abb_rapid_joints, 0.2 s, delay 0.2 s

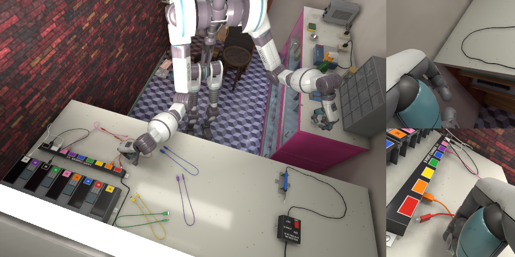R joints 34 -1 35 92 -58 -102 76, 538 -604 44, 5 -9 -100, -59 -80 4, 0, tips 30 54 100, 26 60 154, 8 54 93. L joints 24 31 10 113 20 -97 18, 621 482 203, 0 1 -100, -94 -34 -1, 2, tips 24 -42 133, 27 -75 135, 9 -54 93. Torso joints 568. Base. Camera 1010 -382 1102, -48 15 -86, 22 97 5
T_ROB_R: MoveAbsJ [33.8,-1.0,35.2,92.1,-57.6,-102.3,76.4], vmax, fine, tool0;
T_ROB_R: g_MoveTo 0.0;
T_ROB_R: Set_thumb [29.7,54.5,99.8];
T_ROB_R: Set_index [25.8,59.8,153.6];
T_ROB_R: Set_middle [8.5,54.2,93.1];
T_ROB_L: MoveAbsJ [23.8,31.4,10.4,113.0,20.5,-97.0,18.0], vmax, fine, tool0;
T_ROB_L: g_MoveTo 2.4;
T_ROB_L: Set_thumb [23.9,-41.7,132.9];
T_ROB_L: Set_index [26.9,-74.9,135.5];
T_ROB_L: Set_middle [9.0,-54.0,92.8];
Set_torso [568.0];
Set_base [0.0,0.0,0.0];

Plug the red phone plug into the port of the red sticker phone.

T_ROB_R: MoveAbsJ [33.6,-0.7,34.2,94.9,-57.7,-104.9,74.5], vmax, fine, tool0;
T_ROB_R: Set_thumb [29.7,54.8,99.7];
T_ROB_R: Set_index [25.7,59.6,153.9];
T_ROB_R: Set_middle [8.4,54.1,93.4];
T_ROB_L: MoveAbsJ [23.9,31.4,10.5,113.0,20.5,-97.0,18.0], vmax, fine, tool0;
T_ROB_L: g_MoveTo 2.6;
T_ROB_L: Set_thumb [23.8,-41.5,132.9];
T_ROB_L: Set_index [26.1,-74.9,134.8];
T_ROB_L: Set_middle [9.0,-54.0,93.4];
Set_base [0.0,-0.1,0.0];
